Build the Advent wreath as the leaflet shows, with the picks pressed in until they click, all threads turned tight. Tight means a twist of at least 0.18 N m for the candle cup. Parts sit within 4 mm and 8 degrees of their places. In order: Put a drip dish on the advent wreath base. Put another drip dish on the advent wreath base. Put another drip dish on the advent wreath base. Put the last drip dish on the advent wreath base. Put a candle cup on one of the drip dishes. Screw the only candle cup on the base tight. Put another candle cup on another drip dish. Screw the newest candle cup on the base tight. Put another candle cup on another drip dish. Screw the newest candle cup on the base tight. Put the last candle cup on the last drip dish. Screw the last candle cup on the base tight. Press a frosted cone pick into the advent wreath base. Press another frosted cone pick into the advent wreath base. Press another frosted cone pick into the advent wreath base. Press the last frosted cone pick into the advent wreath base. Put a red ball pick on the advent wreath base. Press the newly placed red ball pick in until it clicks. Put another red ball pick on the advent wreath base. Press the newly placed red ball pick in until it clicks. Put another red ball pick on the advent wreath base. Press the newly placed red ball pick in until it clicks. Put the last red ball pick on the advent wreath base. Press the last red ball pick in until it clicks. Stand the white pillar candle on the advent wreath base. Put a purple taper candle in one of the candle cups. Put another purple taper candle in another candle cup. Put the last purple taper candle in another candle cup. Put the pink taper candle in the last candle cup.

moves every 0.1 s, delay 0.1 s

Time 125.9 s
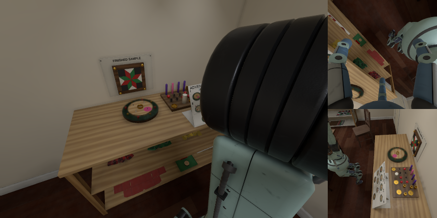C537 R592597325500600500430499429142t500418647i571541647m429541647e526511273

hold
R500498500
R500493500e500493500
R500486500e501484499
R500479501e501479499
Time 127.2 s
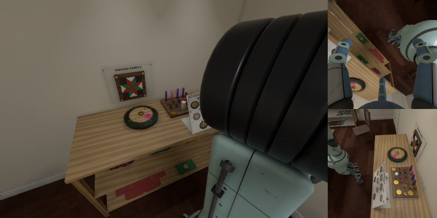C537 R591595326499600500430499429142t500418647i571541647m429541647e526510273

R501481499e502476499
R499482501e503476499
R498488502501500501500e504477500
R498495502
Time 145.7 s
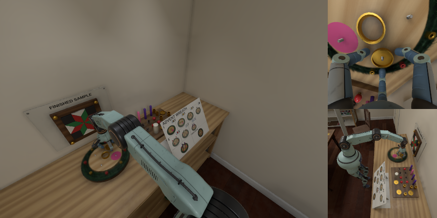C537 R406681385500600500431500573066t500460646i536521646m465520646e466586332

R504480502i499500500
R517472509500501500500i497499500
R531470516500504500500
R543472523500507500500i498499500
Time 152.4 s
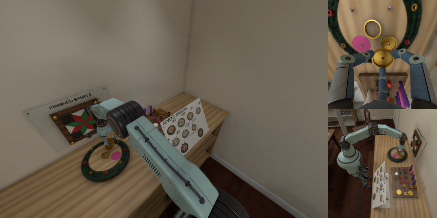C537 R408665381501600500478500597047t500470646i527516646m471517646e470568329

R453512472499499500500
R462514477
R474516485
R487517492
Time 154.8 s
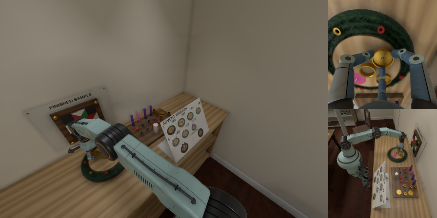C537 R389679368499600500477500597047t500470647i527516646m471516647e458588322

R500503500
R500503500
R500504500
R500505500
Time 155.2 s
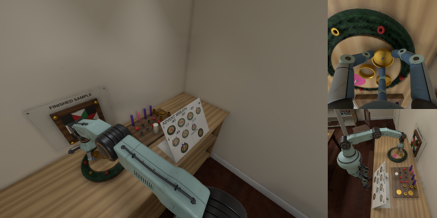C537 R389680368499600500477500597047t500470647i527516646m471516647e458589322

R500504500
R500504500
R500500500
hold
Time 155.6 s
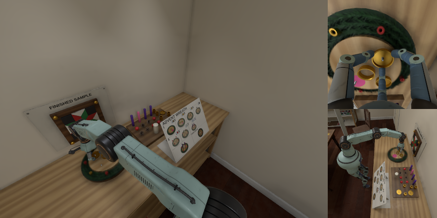C537 R389681368500600500477500597047t500470646i527516646m471516646e457590322

hold
hold
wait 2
Rt500508498i491494497m510495497
Rt500501500i498499500m502499500
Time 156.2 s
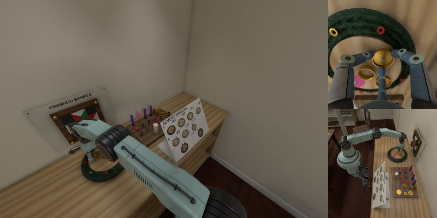C537 R389681368500600500477500597047t500470647i527516646m471516647e457590322

Rt500498500i501501500m498501500
Rt500496500i503502500m497502500
Rt500491500i507504500m493504500
Rt500491500i508504500m493504500
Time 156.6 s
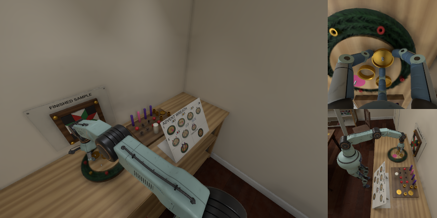C537 R389681368499600500477500597055t500466647i530518647m468518647e457590322

Rt500494500i505502500m493505500
Rm495504500
R500496500m496503500
R500487500
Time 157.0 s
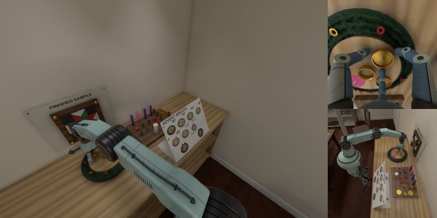C537 R389681368500600500477500597067t500460647i535520647m462522647e457590322

R501473501m502498500
R502459502500500501500m504497500
R506450505501500503500
R511449512502500505500
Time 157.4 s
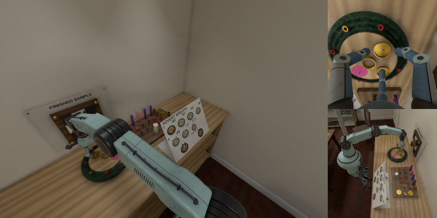C537 R389667369498600501477499597066t500460647i535520647m463521647e459582322

R517459520502500505500
R522477527500501503500
R523491529
R519499525500500500500
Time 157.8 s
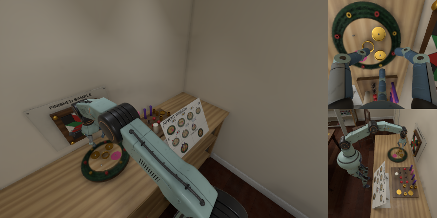C537 R398653380492600502478496597065t500460647i535520647m464520647e468566325

R513500517
R506500508
hold
hold
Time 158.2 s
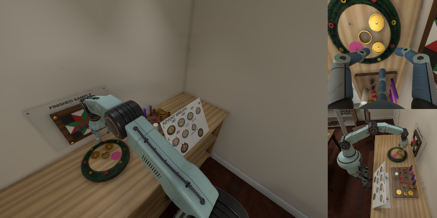C537 R401653384492600503477496597065t500460647i535520647m464520647e470567327

R500500500
hold
B500499500
B500497500
B500494500
B500490500
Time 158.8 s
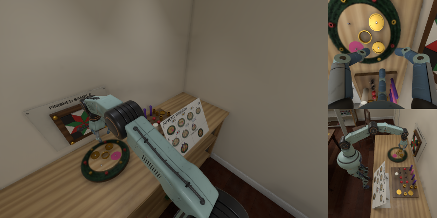C537 R402653384492600503477496597065t500460647i535520647m464520647e470567328

B500487500
B499485500
B499482501
B499480501
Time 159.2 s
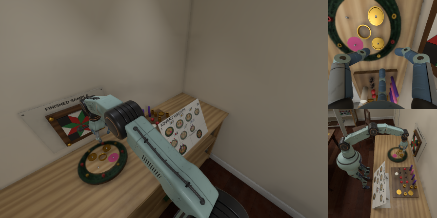C537 R401653384492600503477496597065t500460647i535520647m464520647e470567327

B500477500
B500475500
B499472501
B499471501
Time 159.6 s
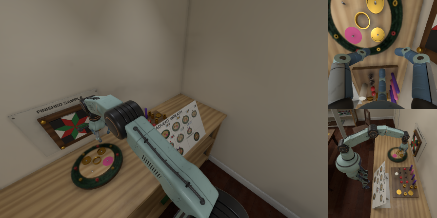C537 R401653384492600503477496597065t500460647i535520647m464520647e470567327

B499469500
B499467500
B499465501
B499464501
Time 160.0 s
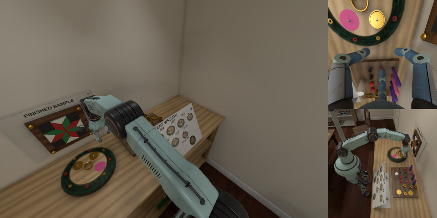C537 R402653384492600503477496597065t500460647i535520647m464520647e470567328

B499463501
B499462500
B499461500
B499461501
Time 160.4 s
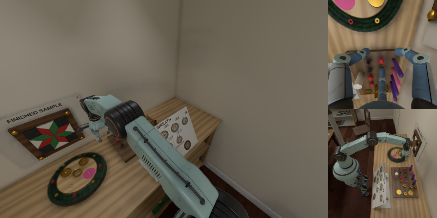C537 R401653384492600503477496597065t500460647i535520647m464520647e470567328

B499461501
B499460501
B499461501
B499461501
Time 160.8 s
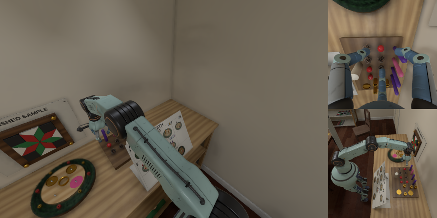C537 R401653384492600503477496597065t500460647i535520647m464520647e469567327

B499461500
B500462500
B500463501
B499464501
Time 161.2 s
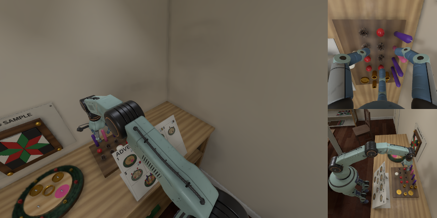C537 R401653384492600503477496597065t500460647i535520647m464520647e471567329

B499465501
B499467500
B499469500
B499471500
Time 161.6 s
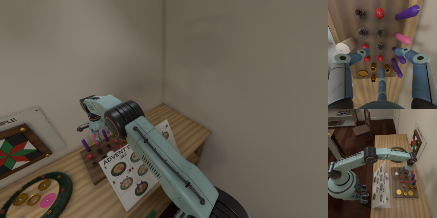C537 R401653384492600503477496597065t500460647i535520647m464520647e471567328

B499473501
B499475501
B500477501
B500480500
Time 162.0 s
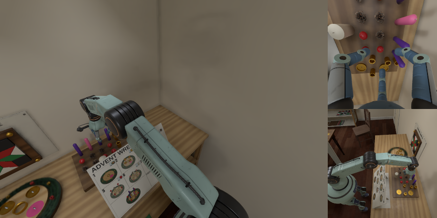C537 R401653384492600503477496597065t500460647i535520647m464520647e470567327

B500483500
B499485500
B499488500
B500491500
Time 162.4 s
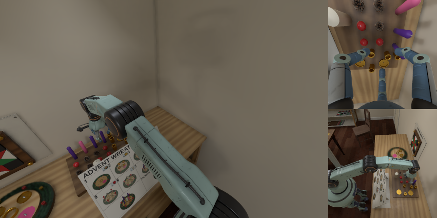C537 R401653384492600503477496597065t500460647i535520647m464520647e470567327

B500494500
B500496500
hold
hold
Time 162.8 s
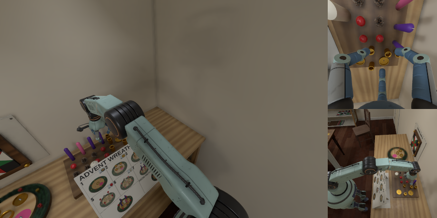C537 R401653384492600503477496597065t500460647i535520647m464520647e470567327

hold
R502496503
R506494507
R513502515
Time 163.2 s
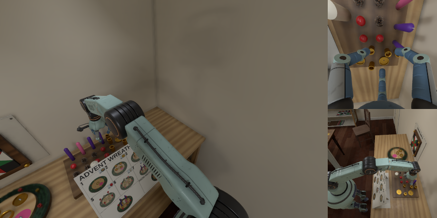C537 R402652385492600503477496597065t500460647i535520647m464520647e470566328

R519515522500501500500
R523528527
R524536529500501500500
R519541524500501500500
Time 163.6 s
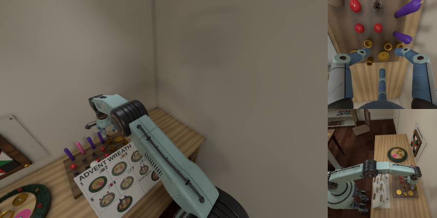C537 R409658393492600503478496598065t500460647i535520647m464520647e473570333

R512540515
R506534507
R502524502
R500512500
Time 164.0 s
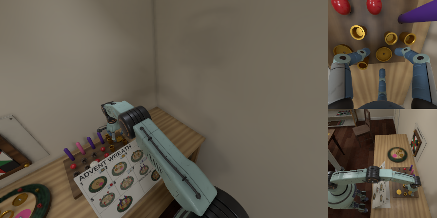C537 R415674401492600502479496598065t500460647i535520647m464520647e474580338

hold
hold
hold
R500492501
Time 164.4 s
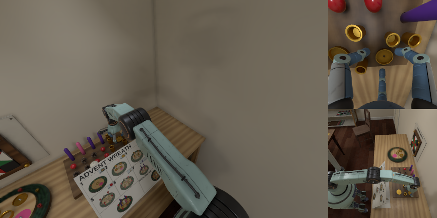C537 R415677401492600503479496598065t500460647i535520647m464520647e474582339

R500486502
R501489508
R503498512
R502507510
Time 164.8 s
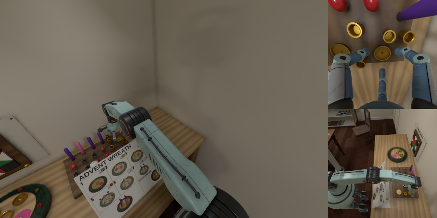C537 R416673404492600503479496598065t500460647i535520647m464520647e474583340

R501512504
R500510500
hold
hold
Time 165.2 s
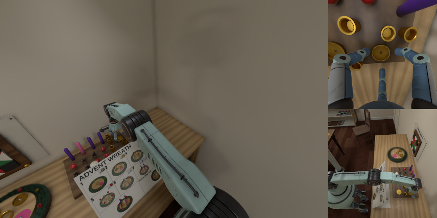C537 R416677405492600503479496598065t500460647i535520647m464520647e474586340

hold
R501509500
R501516501
R501518501
R500514501
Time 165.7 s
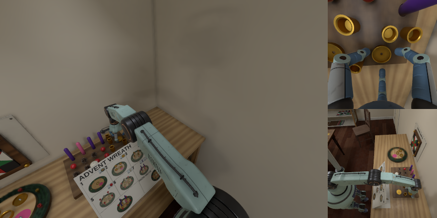C537 R416680405492600502479496598065t500460647i535520647m464520647e474589341

R500509500
hold
hold
Rt500505500i496498500m505498500
Rm501500500
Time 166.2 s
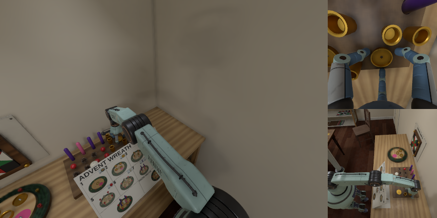C537 R416684405492600503479496598065t500460647i535520647m464520647e474591341

Rt500506500i496498500
Rt500506500i496498500
Rt500506500i496498500
Rt500506500i496498500
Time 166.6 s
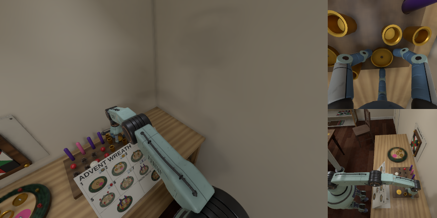C537 R416684405492600503479496598058t500466647i531518647m464520647e474591341

Rt500506500i496497500
Rt500501500i499499500
Rt500504498i494496498m507496498
Rt500508497i489493496m513493497
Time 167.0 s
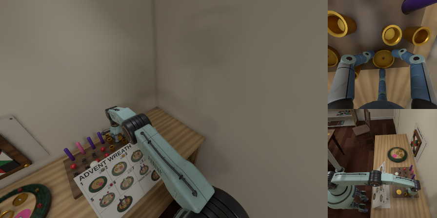C537 R416684405492600503479496598052t500471647i528517647m464520647e474591341

R500499500t500512495i485491494m516491495
R500491500m513492496
R500482499t500512496m514491496
R498467495i488493496
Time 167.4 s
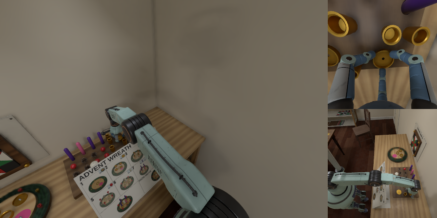C537 R416682405492600503479496598044t500474646i524514645m469518646e474588340

R495457490
R489454480
R483458468
R477469458500499499500
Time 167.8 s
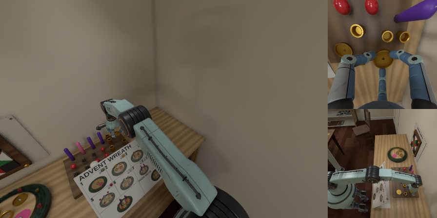C537 R412664398492600503479495598044t500474646i524514646m469518646e473572334

R473482452
R471492449499499500500
R471498450
R473500453500499500500
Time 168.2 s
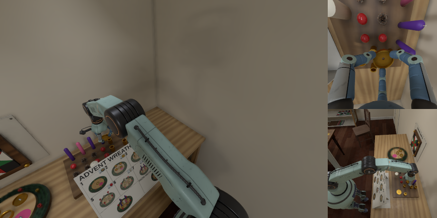C537 R401657377492600503478496597044t500474646i524514646m469518646e468563323

R477500459500498500500
R482499469
R488500480
R494500490
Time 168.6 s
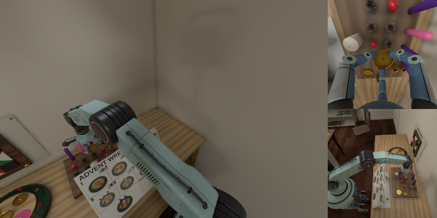C537 R392657362492600503476495597044t500474646i524514646m469518646e464561316

hold
Ri488492494m514490495
hold
hold
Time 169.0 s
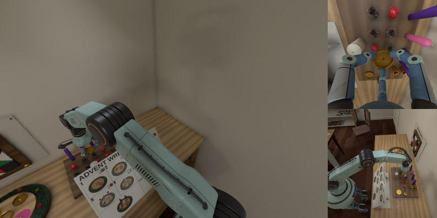C537 R391657360492600503476496597044t500474646i524514646m469518646e464561316

B500502500
B500507499
B500512499
B500516499
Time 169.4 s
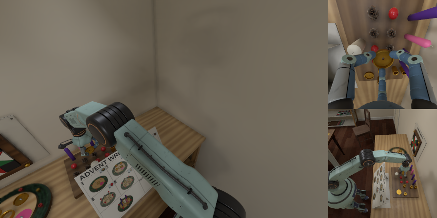C537 R391657360492600502476496597044t500474646i524514646m469518646e464561316

B500521498
B500525498
B500528498
B500531497
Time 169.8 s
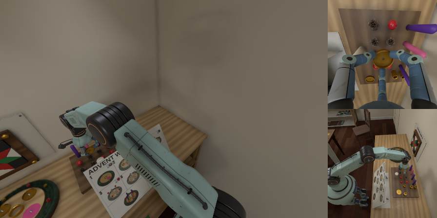C537 R391657360492600503476496597044t500474646i524514646m469518646e464561316

B501533497
B501535497
B500536497
B500537497
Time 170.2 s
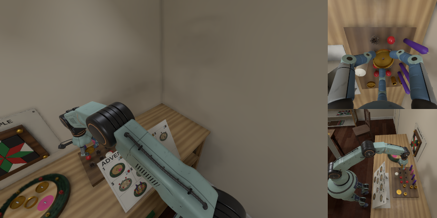C537 R391657360492600503476496597044t500474646i524514646m469518646e464561315

B500537497
B500536497
B500534497
B500533497
